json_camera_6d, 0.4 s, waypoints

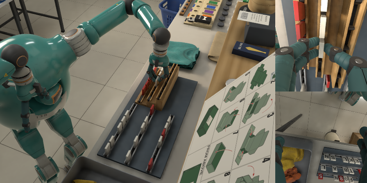R -349 67 949, 0 71 71, 14 -70 70, 126, tips 0 -75 146, 12 74 147, -12 74 147. L 93 -62 1298, -2 70 71, 93 28 -25, 5, tips 0 12 146, 12 -10 147, -12 -10 146. Camera 963, 0 -71 -70
{"right": {"position": [-0.349, 0.067, 0.949], "rotation": [-0.990, -0.105, 0.099, 0.144, -0.700, 0.700], "gripper": 0.126, "thumb": [0.000, -0.075, 0.146], "index": [0.012, 0.074, 0.147], "middle": [-0.012, 0.074, 0.147]}, "left": {"position": [0.093, -0.062, 1.298], "rotation": [0.376, -0.655, 0.656, 0.926, 0.281, -0.250], "gripper": 0.005, "thumb": [0.000, 0.012, 0.146], "index": [0.012, -0.010, 0.147], "middle": [-0.012, -0.010, 0.146]}}

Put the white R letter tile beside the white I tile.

{"right": {"position": [-0.349, 0.067, 0.949], "rotation": [-0.990, -0.105, 0.099, 0.144, -0.700, 0.700], "gripper": 0.126, "thumb": [0.000, -0.075, 0.146], "index": [0.012, 0.074, 0.147], "middle": [-0.012, 0.074, 0.147]}, "left": {"position": [0.093, -0.065, 1.294], "rotation": [0.376, -0.655, 0.656, 0.927, 0.282, -0.249], "gripper": 0.020, "thumb": [0.000, 0.019, 0.145], "index": [0.012, -0.018, 0.147], "middle": [-0.012, -0.018, 0.146]}}
